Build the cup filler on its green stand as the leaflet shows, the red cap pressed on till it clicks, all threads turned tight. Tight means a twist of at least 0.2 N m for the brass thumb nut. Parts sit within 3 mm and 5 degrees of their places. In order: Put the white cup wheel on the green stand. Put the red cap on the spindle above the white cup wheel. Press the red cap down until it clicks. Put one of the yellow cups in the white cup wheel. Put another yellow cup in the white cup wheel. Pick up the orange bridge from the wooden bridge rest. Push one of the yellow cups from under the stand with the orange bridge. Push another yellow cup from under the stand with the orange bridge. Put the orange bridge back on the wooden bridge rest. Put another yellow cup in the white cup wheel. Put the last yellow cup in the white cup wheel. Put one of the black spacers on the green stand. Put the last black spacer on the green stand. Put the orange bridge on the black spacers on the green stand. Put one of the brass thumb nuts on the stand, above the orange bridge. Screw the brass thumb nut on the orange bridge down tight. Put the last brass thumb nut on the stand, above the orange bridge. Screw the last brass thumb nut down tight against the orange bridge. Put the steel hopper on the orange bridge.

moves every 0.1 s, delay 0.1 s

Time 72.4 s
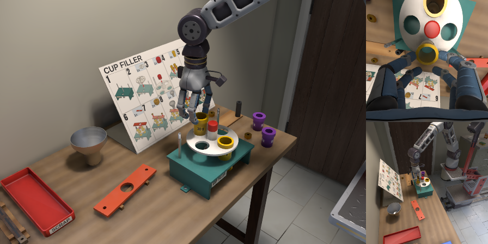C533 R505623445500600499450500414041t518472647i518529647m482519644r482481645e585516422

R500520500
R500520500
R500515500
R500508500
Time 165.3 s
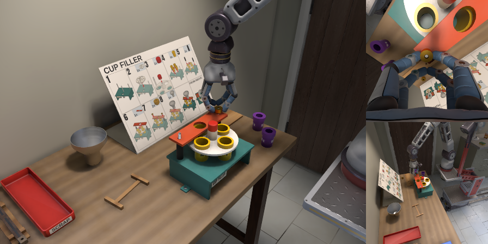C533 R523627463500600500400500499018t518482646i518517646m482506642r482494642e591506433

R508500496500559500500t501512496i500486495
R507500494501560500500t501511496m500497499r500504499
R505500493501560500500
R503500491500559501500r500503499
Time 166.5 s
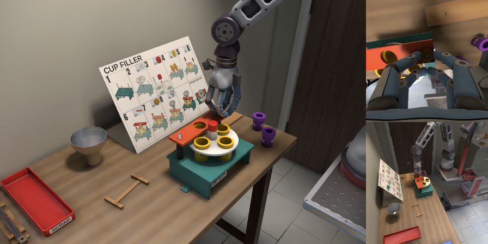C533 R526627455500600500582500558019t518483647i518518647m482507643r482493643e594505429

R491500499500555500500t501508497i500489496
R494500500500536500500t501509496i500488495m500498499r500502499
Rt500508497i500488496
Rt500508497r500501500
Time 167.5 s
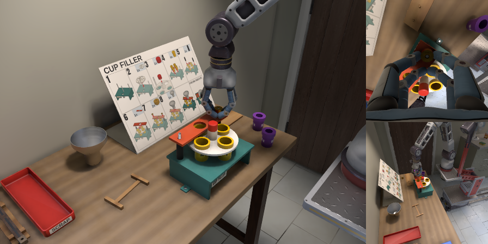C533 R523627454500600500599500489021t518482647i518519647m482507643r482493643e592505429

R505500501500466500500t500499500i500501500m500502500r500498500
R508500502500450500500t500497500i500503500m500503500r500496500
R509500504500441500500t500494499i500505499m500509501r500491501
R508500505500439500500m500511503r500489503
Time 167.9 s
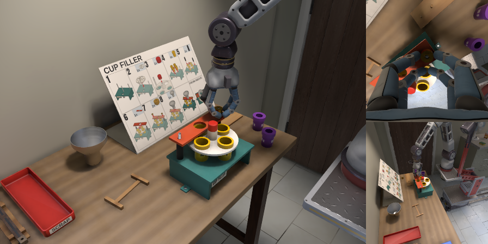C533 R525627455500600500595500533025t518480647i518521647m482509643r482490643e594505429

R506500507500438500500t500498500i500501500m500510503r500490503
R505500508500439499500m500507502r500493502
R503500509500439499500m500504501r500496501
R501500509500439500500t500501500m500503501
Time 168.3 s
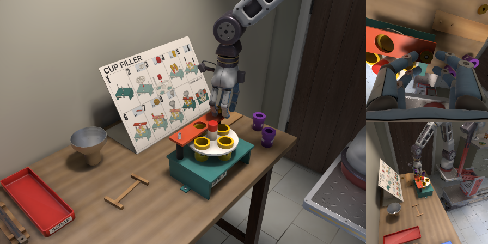C533 R527627457500600500536500593032t518476646i518524647m482520646r482479646e595504430

R499500509499438500500
R497500509500438499500r500499500
R495500508500439499500
R493500507500439500500
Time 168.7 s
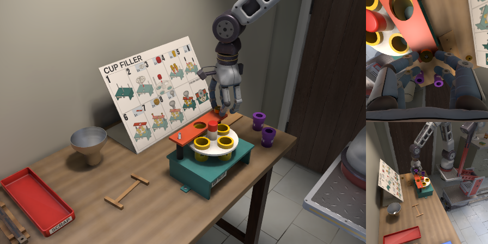C533 R527627461500600500451500587031t518476646i518524647m482523647r482477646e595505431

R492500505499439500500
R491500503500439500500
R490500501500439500500
R490500499500438500500
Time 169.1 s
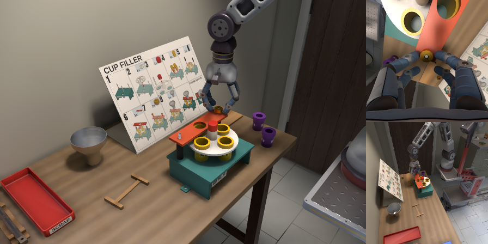C533 R524627463500600500402500519031t518477646i518524647m482523647r482477646e592506433

R491501497500438500500
R492500495500439500500
R493500494500439500500
R495500493500439500500
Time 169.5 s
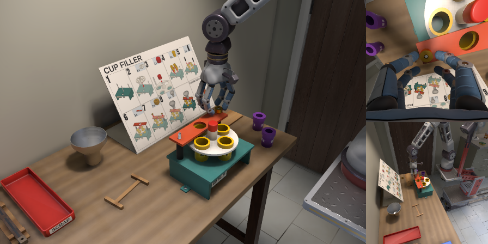C533 R520627462500600500423500436031t518477646i518524647m482523647r482477646e590507433

R497500491500439499500
R498500490500439499500
R500500490500439500500
R503500491499439500500
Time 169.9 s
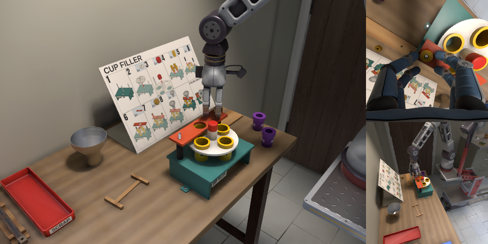C533 R519627459500600500499500400031t518477646i518524647m482523647r482477646e589507432

R505500492500439500500
R505500493500442500500
R504499496500463500500
R502500499500485500500
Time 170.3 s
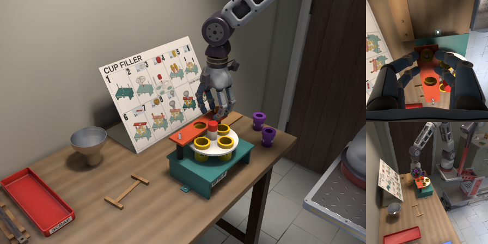C533 R520627455500600500575500434031t518477646i518524647m482523647r482477646e591506430

hold
hold
R499500500500502500500t500501500i500498500m500498500r500501500
R499500500500504500500t500505500i500495500m500495500r500504500
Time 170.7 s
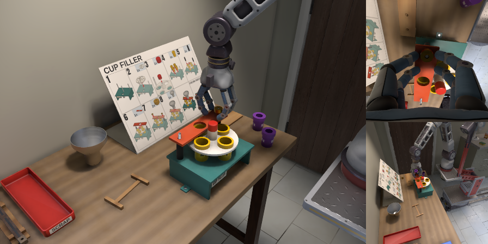C533 R521627455500600500583500445031t518477646i518524647m482523647r482477646e591506430

R499500500500507500500i500495500m500495500
R499500501500511500500t500505500i500495500m500495500r500504500
R498500502500518500500t501500500i500495500m500496500r500504500
R497500504500527500500t500505499i500493498m500493498r500506499
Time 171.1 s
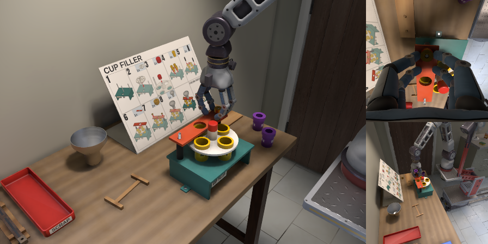C533 R520627455500600500578500437023t518481647i518520647m482518647r482480646e591506430

R496500506500540500500t500515494i500478491m500479491r500520492
R496500507500551500500t500524488i500466481m500469482r500531483
R497500508500558500500t500521490i500468483m500477487r500524487
R499500509500559500500t500520491i500471486m500485492r500516492
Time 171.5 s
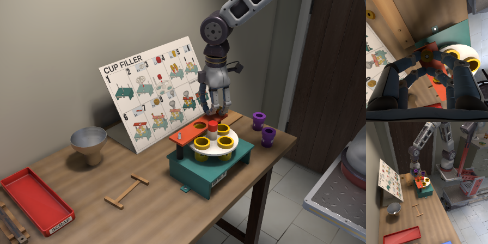C533 R519627457500600500534500406018t518483646i518517646m482504641r482493642e589507431

R501500509500559500500t500518493i500474489m500488495r500513495
R503500509500560500500t500516494i500476490m500489496r500511496
R505500508500560500500t500515494i500477490m500491496r500510496
R506500506501559500500t500514495i500480492m500493497r500507497
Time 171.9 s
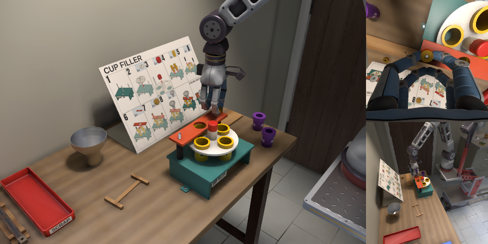C533 R519627461500600500452500412018t518483646i518517646m482505642r482494643e589507433

R507500505501559500500t500512496i500483494m500495498r500505498
R508500503500560500500t500511497i500485495m500497499r500503499
R509500502500560501500t500510496i500487495m500499499r500501499
R509500500500559501500t500508497i500489496m500501500r500499500
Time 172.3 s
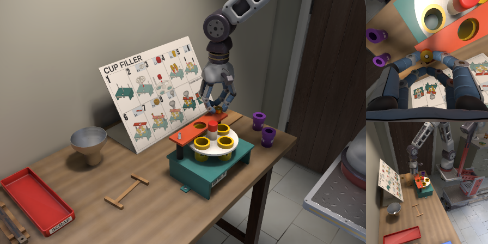C533 R522627463500600500403500478019t518482647i518517647m482505643r482493643e591507433

R508500498500559500500t500507498i500491497m500503501r500498501
R508501496500560500500t500506498i500492497r500497501
R507500494501560500500i500491497r500499500
R506500493501560500500i500492497r500499500
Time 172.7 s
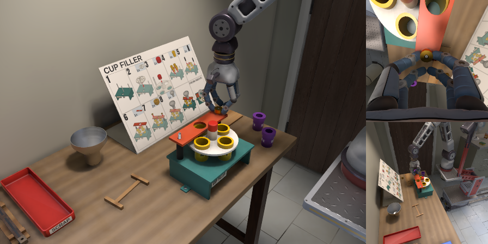C533 R526627463500600500419500558019t518482647i518517647m482507644r482491644e593506432

R504501492500559500500t500507498i500491497
R502500491500559500500t500508498i500490497m500499500r500501500
R500500491500560500500t500508497m500498499r500502499
R498501491500560500500
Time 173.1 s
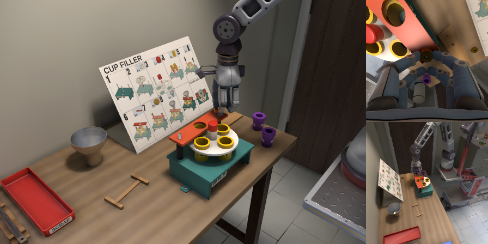C533 R528627459500600500490500599019t518482647i518518647m482508644r482490644e595505431

R496501492500560500500i500490497m500501500r500499500
R495500492501559500500t501506498i500491497
R493500494501559500500t501507497i500490496m500500501r500500501
R492501495500560500500t501508498i500488496m500498500r500501500
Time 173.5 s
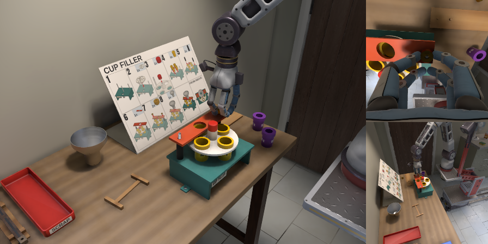C533 R526627456500600500568500573019t518483647i518518647m482508643r482491644e595505429

R491501497500560501500t500508497r500502499
R491500499500556501500
R494500500500536500500t500507498i500489497m500501500r500499500
Rt500506498i500490497
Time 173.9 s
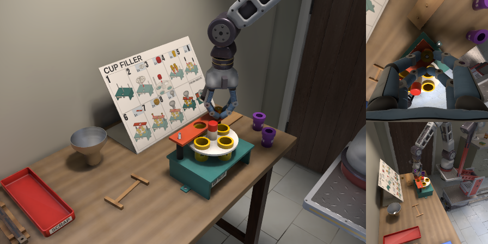C533 R523627454500600500600500499019t518483647i518518647m482506644r482492643e593505429

R500500500500502500500t500505498m500502500r500498501
Ri500491497
Rt500504499i500493498
R500500500500499500500t500502499i500498499m500499500r500500499
R501500500500496500500t501500500i500501500m500499500
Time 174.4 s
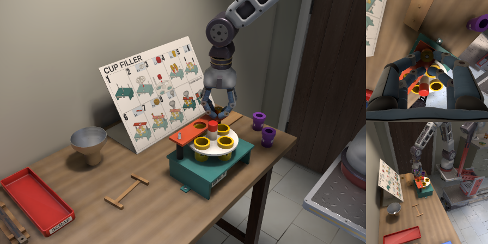C533 R523627454500600500599500487020t518482647i518518647m482508644r482490644e592506429

R501500500500491500500t500499500m500501500
R503500500500484500500i500501500r500499500
R505501500500467500500t500499500i500501500m500502500r500498501
R508500502500450500500t500497500i500503500m500503500r500496501
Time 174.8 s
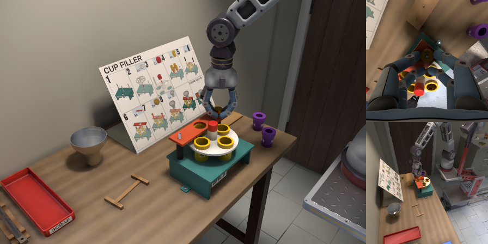C533 R523627454500600500600500505023t518481647i518520647m482509644r482490643e593505429

R509500504500441500500t500494499i500505499m500510501r500492501
R508500505500440500500t500495500i500504499m500512502r500491502
R506500506500439499500t500498500i500501499m500510502r500492502
R505500508500439499500m500506502r500494502
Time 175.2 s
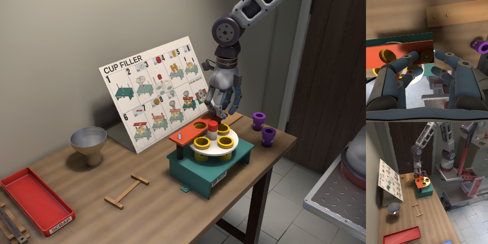C533 R527627456500600500564500576033t518476647i518525647m482518645r482482645e595505429

R503500509500439500500t500501500i500499500m500504501
R501500510500439500500
R499500509500439500500
R497500509500439499500r500499500
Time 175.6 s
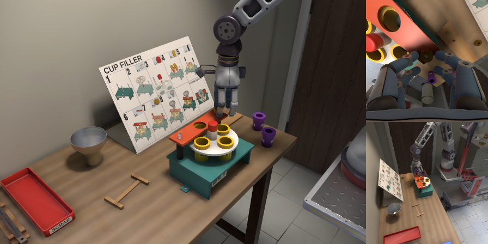C533 R528627460500600500483500598031t518476647i518524646m482523646r482477646e595505430

R495500508500439499500
R493500507499439500500
R492500505499439500500
R491500503500439500500
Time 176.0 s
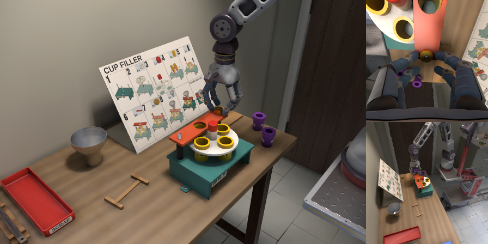C533 R525627463500600500414500550031t518476647i518524646m482523646r482477647e593506432

R490500501500439500500
R491500500500439500500
R491501498500439500500
R492500496500443500500
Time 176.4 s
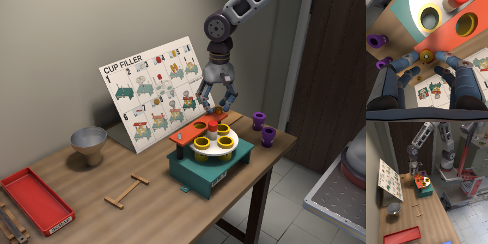C533 R522627463500600500406500466031t518476647i518524646m482523646r482477647e591507433

R495500496500464500500
R499500498500486500500
R500500500
hold
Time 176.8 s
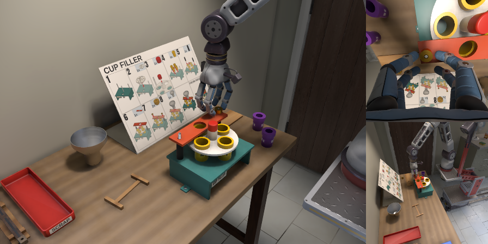C533 R520627462500600500429500430031t518476647i518524646m482523646r482477647e589507433

Rt500502500i500499500m500499500r500502500
R500500500500501500500t500505500i500495500m500495500r500505500
R501500501500503500500t500505500
R501500501500507500500t500505500i500495500m500495500r500505500
R501500501500511500500t500500499i500495500m500495500r500504500
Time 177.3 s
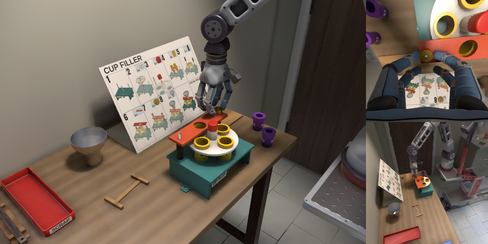C533 R520627462500600500428500431024t518480647i518520646m482520646r482480647e589507433

R502500501500518500500t500506498i500493498m500493498r500507498
R504500502500527500500t500516493i500479491m500480491r500520491
R506500503500540500500t500525488i500468483m500470483r500531483
R508500502500551500500t500524489m500476486r500524486
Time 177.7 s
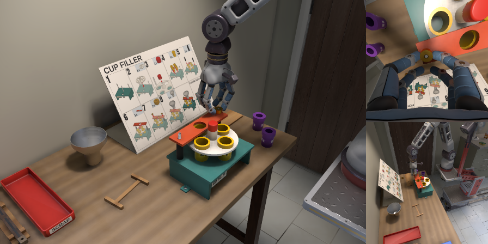C533 R521627463500600500413500452019t518482646i518517646m482510644r482490644e590507433

R509499500500556500500t500523490i500470485m500482491r500518491
R509499499500558500500t500521491i500471486m500484492r500516492
R508500497500558500500t500520492i500473487m500486493r500514493
R507500495500558500500t500518493i500475489m500488494r500513494
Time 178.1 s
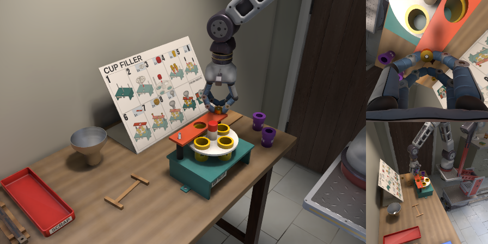C533 R524627463500600500403500526018t518483646i518517646m482505642r482495642e592506433

R506499494501558500500t501517493i500477490m500490495r500511495
R505500493501559500500t501515494i500479491m500492496r500509496
R503500491500559500500t501514494i500481492m500493497r500507496
R501500491500558501500t500513495i500482493m500494498r500506497
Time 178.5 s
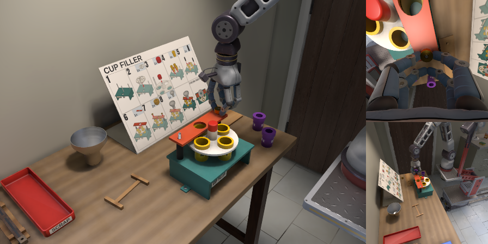C533 R527627461500600500454500589018t518483646i518517646m482506642r482495642e594505431

R499500491500558501500i500483493m500495498r500505497
R497500491500558500500t500512496i500484494r500505498
R495500492500558500500m500496498r500504498
R494500493501558500500t500511496i500484494
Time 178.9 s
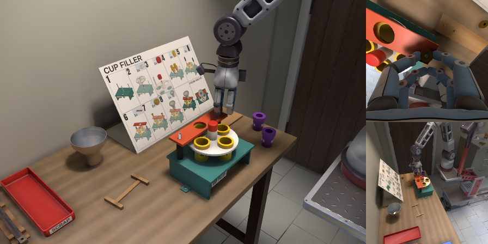C533 R528627457500600500534500594018t518483646i518517646m482506642r482494642e595505430

R493500494501559500500i500485494m500497499r500503499
R491500496500559500500t501510496i500486494m500498499
R491500497500558501500i500486495r500502500
R491500499500554500500t501509497i499487495r500502499
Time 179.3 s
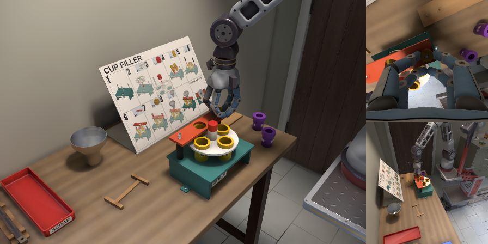C533 R525627455500600500593500537019t518483646i518518646m482507643r482494643e594505429

R494500500500535500500t500509497m500498499
R498500501500514500500
Rt500508497
R500500500
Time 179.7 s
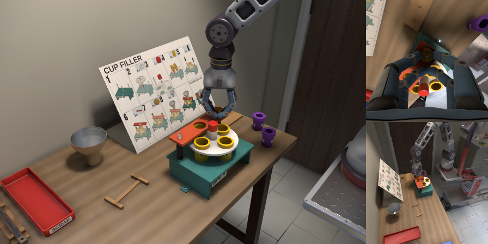C533 R523627454500600500599500487019t518483646i518518646m482507643r482493643e592506429

Rt500506498i500490497m500499500r500501500
R500500500500499500500t500502499i500496499
R501500500500497500500t500499500i500501500m500501500r500499500
R501500500500492500500
R502500500500484500500t500499500i500501500m500501500r500499500
R505500501500466500500t500499500i500501500m500501500r500499500
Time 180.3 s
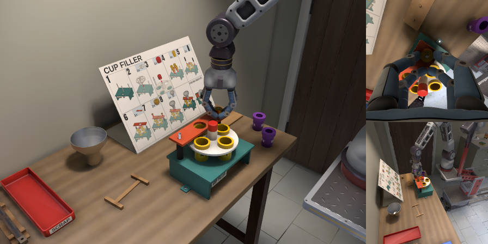C533 R523627454500600500600500492022t518481647i518520647m482508643r482493643e592505429

R508500502500450500500t500497500i500503500m500503500r500497500
R509500504500441500500t500495500i500505500m500510502r500490502
R508500505500439500500m500512503r500488503
R507500507500439500500t500498500i500502500m500511503r500489503
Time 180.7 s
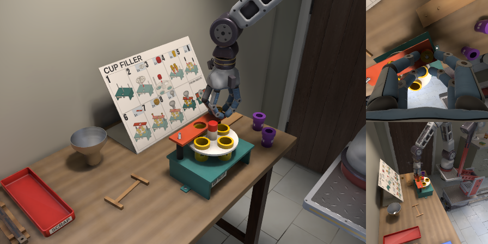C533 R525627455500600500585500552028t518478647i518523647m482511643r482489644e594505429

R505500508500439499500i500499500r500493502
R503500509500439499500m500504501r500496501
R501500509500439500500
R499500509500439500500
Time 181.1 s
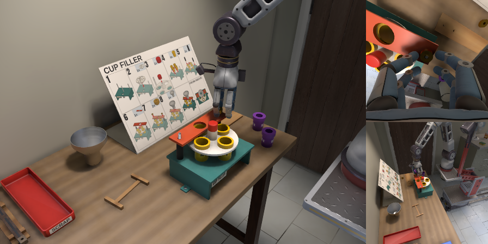C533 R528627458500600500515500599032t518476647i518524647m482522646r482478647e595505430

R497500509500439500500r500499500
R495500508500439500500
R493500507500439500500
R492500505500439499500
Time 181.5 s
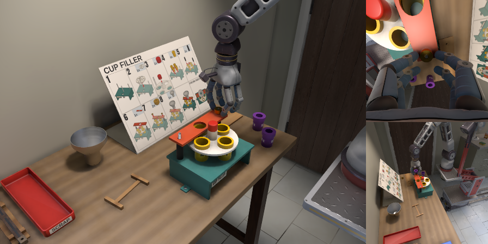C533 R527627462499600500434499575031t518476647i518524647m482523646r482477647e594505432

R491500504500439499500
R490500501500439500500
R490501499499439500500
R491500497500439500500
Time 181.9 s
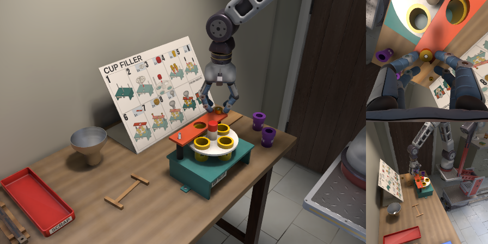C533 R523627463500600500400500498031t518476647i518524647m482523646r482477647e591506433

R492500496500443500500
R496500497500463500500
R498501499500485500500
R500500500
